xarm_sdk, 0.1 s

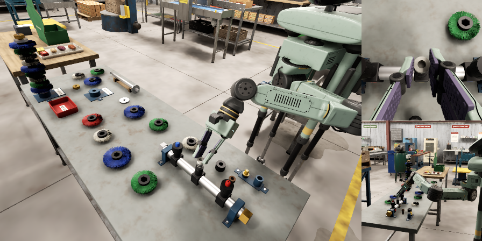R 821 124 142, 62 13 -77, 21 -98 0, 22. Base. Camera 1126 441 617, -44 -66 -61, -85 52 5
arm.set_servo_cartesian([821.3, 124.5, 142.1, 179.9, -39.5, 12.1])
arm.set_gripper_position(153)
base.move(0.0, 0.0, 0.0)

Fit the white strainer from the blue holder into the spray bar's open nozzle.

arm.set_servo_cartesian([821.2, 124.5, 136.1, 179.9, -39.5, 12.2])
arm.set_gripper_position(119)
